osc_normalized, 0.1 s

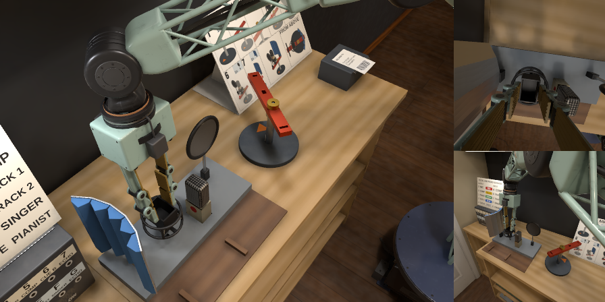R 917 548 977, -12 6 -99, -36 -93 -1, 40. Base. Camera 639 995 1711, 19 -64 -75, -96 -29 0

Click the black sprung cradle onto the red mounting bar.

[0.000, 0.000, 0.000, 0.000, 0.000, 0.000, 0.98, 0.000, 0.000, 0.000]
